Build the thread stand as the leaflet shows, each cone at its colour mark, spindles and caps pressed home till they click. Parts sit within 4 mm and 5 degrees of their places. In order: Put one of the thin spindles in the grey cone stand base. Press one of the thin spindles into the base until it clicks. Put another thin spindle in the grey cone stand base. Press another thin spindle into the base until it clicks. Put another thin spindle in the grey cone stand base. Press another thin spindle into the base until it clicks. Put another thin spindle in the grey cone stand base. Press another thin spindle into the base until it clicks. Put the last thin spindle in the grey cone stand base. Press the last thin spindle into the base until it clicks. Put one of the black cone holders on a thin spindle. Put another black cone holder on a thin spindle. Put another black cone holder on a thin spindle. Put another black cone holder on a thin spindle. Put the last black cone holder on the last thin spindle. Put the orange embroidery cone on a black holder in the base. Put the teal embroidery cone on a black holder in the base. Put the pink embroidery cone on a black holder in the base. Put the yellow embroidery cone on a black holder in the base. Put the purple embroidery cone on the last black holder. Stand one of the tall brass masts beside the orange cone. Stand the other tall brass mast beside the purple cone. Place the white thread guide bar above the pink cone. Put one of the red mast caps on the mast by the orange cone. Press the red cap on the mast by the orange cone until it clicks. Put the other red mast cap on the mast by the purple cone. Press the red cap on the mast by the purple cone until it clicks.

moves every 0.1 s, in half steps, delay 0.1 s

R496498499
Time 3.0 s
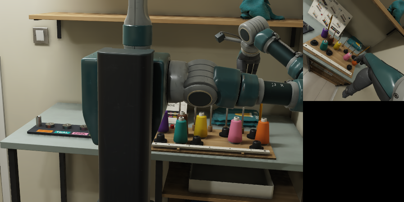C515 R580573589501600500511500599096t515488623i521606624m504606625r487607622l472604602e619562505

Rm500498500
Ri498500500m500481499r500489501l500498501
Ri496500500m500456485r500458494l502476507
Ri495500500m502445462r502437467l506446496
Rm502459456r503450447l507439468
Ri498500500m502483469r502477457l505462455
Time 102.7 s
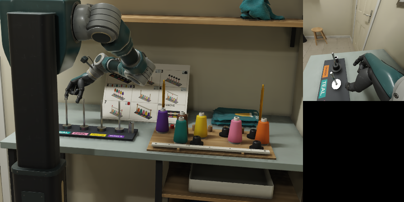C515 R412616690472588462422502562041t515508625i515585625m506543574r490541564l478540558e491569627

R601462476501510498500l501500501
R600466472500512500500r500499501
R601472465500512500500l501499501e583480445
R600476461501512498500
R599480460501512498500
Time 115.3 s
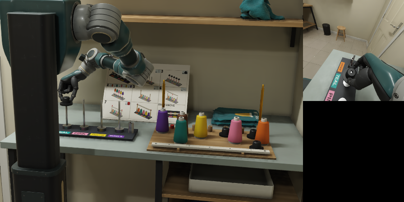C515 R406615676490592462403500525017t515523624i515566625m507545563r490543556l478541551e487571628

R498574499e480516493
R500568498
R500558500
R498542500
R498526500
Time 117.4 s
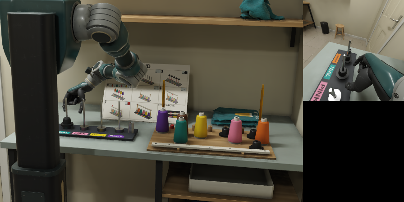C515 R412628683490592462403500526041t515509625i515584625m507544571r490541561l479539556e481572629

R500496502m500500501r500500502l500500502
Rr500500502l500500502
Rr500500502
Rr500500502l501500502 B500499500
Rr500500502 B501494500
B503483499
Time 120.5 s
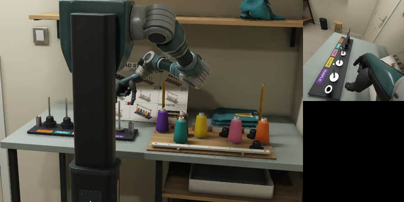C515 R469617684490594467405500530042t515508625i515585625m506544574r490541566l479539560e542570626

R578444446506510499500
R577448444505516497500e589472435
R579454442503520497500e589466425
R584464441501526498500e586462413
R590476445500530500500
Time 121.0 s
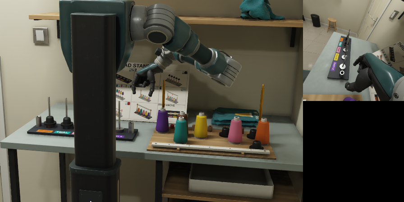C515 R493601668487596475410500544042t515508625i515585625m506544574r490541566l479539560e566564609

R597486458500532500500
R601496474500530500500
R604504489500526500500
R603510502500524500500
R604516514500522498500
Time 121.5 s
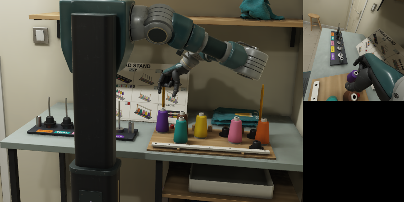C515 R520599661481596480425499566042t515508625i515585625m506544574r490541566l479539560e583553585

R602520523500520498500
R599524527500520500500
R597530528500520500500
R594538525498520500500
R593544521499518502500
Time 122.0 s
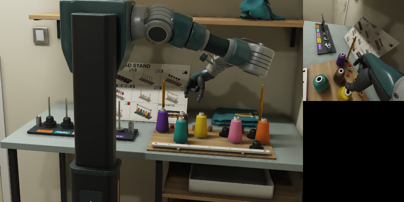C515 R547606667478596483439500579042t515508625i515585625m506544574r490541566l479539560e586549578

R592552513499516504500e494514508
R588558506497516505500
R586562500497516505500
R581564495497514505500
R572562493497512505500
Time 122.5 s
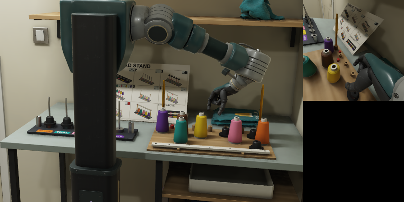C515 R572621669470594484452499588042t515508625i515585625m506544574r490541566l479539560e584554580

R562556491497512505500
R543542492499510502500
R525528494500508500500
R509514496
R501504498500502500500
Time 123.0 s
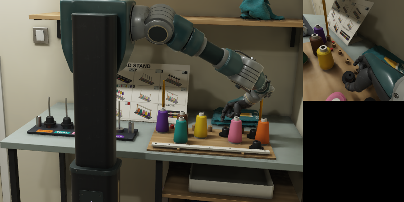C515 R584633668466593485459500591042t515508625i515585625m506544574r490541566l479539560e579561586

R498498499
hold
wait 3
R495496497
hold
hold
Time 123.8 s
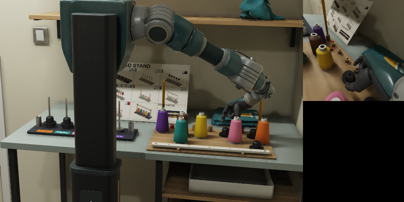C515 R585634668465593485460500592042t515508625i515585625m506544574r490541566l479539560e579561586

R498498499
hold
R498504499t499503500i500494500
R498514499
R495522497t500503500i500495500
R495526497t500503500i500495500
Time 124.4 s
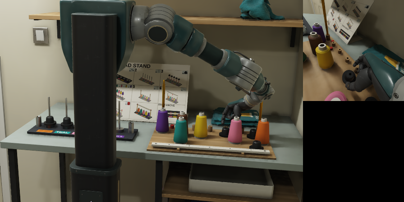C515 R585636668465593485460500592037t515511625i515580625m506544574r490541566l479539560e578562586

R495526497t500503500i500495500
R498522499t500503500i500495500
R498514499t500504500i500495500
Rt500504500i500495500
Rt500505500i500495500
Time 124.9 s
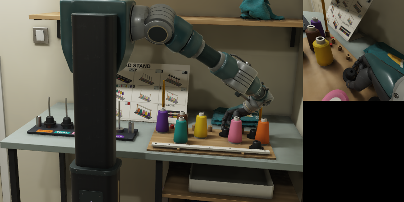C515 R584642668465593485460500592030t515514625i515574625m506544574r490541566l479539560e576565590

Rt500505500i500495500
Rt500505500i500495500
Rt500505500i500495500
Rt500505500i500495500
Rt500502499i500498499
Rt501506498i501494498m500500499r500500499l500500499
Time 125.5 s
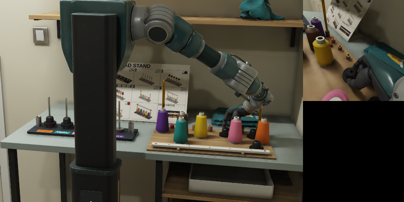C515 R584642668465593485460500592019t515522625i515567626m506544574r490541566l479539560e576565590

Rt501511497i501490497m500500497r500500497l500500497
Rt501512498i501489498
R497488497m500500497r500500497l501500497
R497470497i502489497m500500497r500500497l501501497
R493452496500498498500m500500497
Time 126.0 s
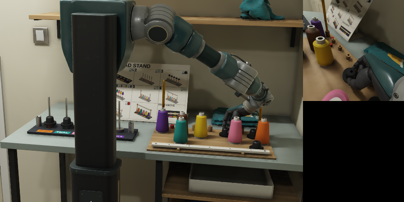C515 R584641668465593485460500592018t515523624i515566625m506544571r490541563l479539557e576565589

R486440495500494500500m500500497r500500497l500500498
R476426494500492500500i501490497m500500497l500500498e527462477
R461414491500492500500m500500497r500501497l500500498e532452470
R442410489500490500500
R427414487500488500500m500500497r499501498l500501498
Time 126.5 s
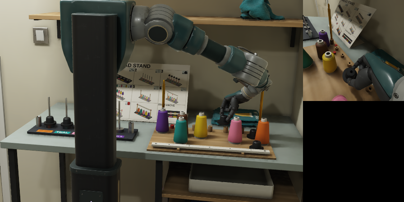C515 R580624667467593484456500590018t515523624i515566625m506544566r490541559l479540553e583556581

R417422487500486500500
R406434488500486500500
R398446488499488502500m500501499r500501499l500501499
R394458489499488502500
R390468489500486500500
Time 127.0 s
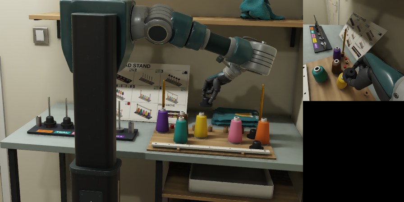C515 R560607664469593480446500584018t515523624i515566625m506544563r490542557l478541551e587547575

R387476490500486500500
R385480493500486500500e492514527
R386484495500486500500
R386486497500486500500
R387488499500486500500
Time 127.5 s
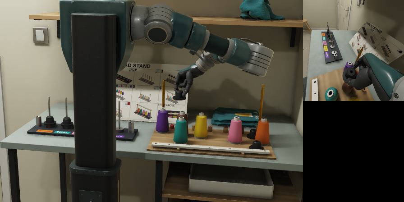C515 R528599663472593476435500576018t515523624i515566625m506545562r490542556l478542551e585550581

R387490499500486500500
R385492501500486502500
R384492503500486502500
R386492505500486500500
R386494507500486500500
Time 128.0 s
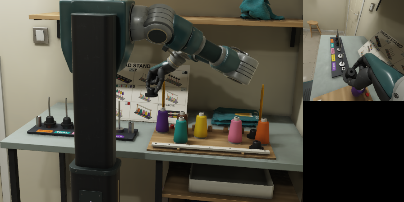C515 R498597663475593472426500567018t515523624i515566625m506545562r490542556l478542551e576560596

R385498509500484500500
R386500513500484500500
R386502515502484500500
R386504515502484500500e422512568
R386508513500486500500
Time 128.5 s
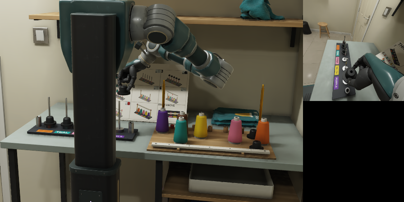C515 R468597667479593469417500556018t515523624i515566625m506545562r490542556l478542551e558568616

R386510515500486500500
R386512515500486500500
R393512516502488501500
R402512513502488501500
R424512508502490500500
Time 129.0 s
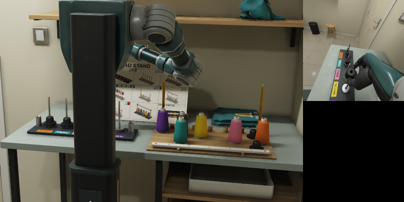C515 R439600672484593466410500544018t515523624i515566625m506545562r490542556l478542551e533570631

R446512505500490500500
R470510503
R487506499
R498500499
hold
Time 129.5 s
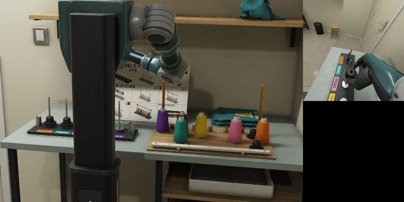C515 R426603674486593465407501538018t515523624i515566625m506545562r490542556l478542551e521569635

Rt500512498r500501500
hold
hold
R500502498
hold
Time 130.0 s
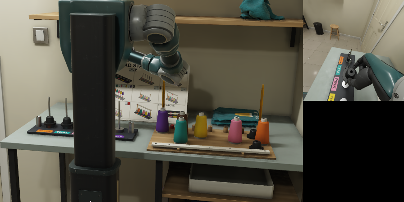C515 R426603674486593465408500538018t514523624i515566625m506545562r490543556l478542551e521569635

hold
R498500499
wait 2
R497504497500498500500
R497508497
R497510497498500500500
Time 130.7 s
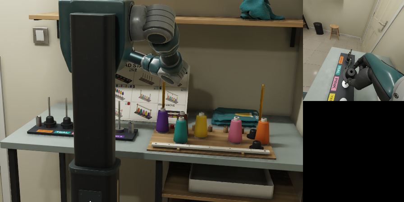C515 R426603674486593465407500538018t514523624i515566625m506545562r490543556l478542551e521570635

R498508499
R498506499
R498506499
R498506499
R500506498
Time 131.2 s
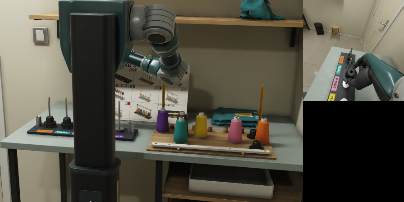C515 R426606674486592464407500538018t514523624i515566625m506545562r490543556l478542551e520571635

R499508496
R499510496
R498506499
hold
R498498499500500502500
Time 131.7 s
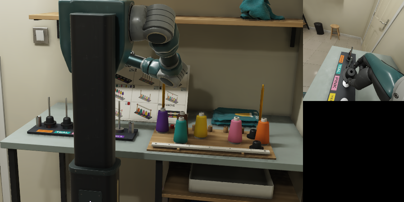C515 R426608674486592464407500538018t514523624i515566625m506545562r490543556l478542551e520571634

hold
R500500498500500500500
R498502499
R498518499
R498538499
